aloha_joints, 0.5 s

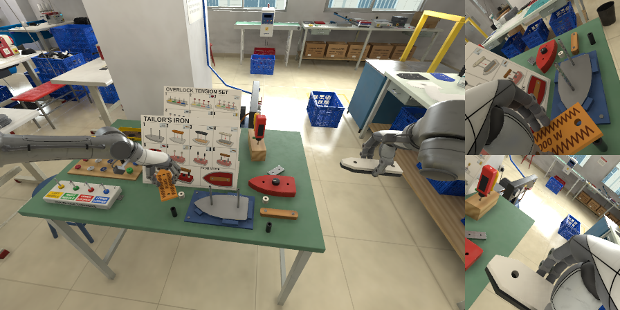R joints 73 84 -81 125 54 -57 72, 630 -329 284, 0 0 -100, 100 0 0, 44, tips 14 21 134, 27 81 135, 7 81 136, -11 46 60. L joints 64 78 -83 109 100 -31 -23, 608 325 138, 0 1 -100, -53 85 1, 38, tips 15 -26 135, 26 -79 135, 7 -82 136, -12 -47 60. Torso joints 826. Base. Head 8 40. Camera 141 12 694, 75 11 -65, 14 -99 0
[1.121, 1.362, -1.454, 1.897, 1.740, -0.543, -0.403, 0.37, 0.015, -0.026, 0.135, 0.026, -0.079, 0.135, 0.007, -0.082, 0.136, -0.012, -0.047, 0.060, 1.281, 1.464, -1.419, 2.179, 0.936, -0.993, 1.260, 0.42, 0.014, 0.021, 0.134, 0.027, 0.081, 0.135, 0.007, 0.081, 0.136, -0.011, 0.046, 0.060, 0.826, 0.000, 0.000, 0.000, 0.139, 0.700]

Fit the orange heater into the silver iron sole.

[1.113, 1.320, -1.443, 2.080, 1.017, -0.609, 0.586, 0.22, 0.018, -0.060, 0.123, 0.024, -0.065, 0.132, 0.006, -0.065, 0.130, -0.012, -0.047, 0.060, 1.283, 1.466, -1.417, 2.181, 0.938, -0.995, 1.260, 0.28, 0.015, 0.051, 0.125, 0.025, 0.065, 0.132, 0.006, 0.065, 0.131, -0.011, 0.046, 0.060, 0.826, 0.000, 0.000, 0.000, 0.138, 0.700]
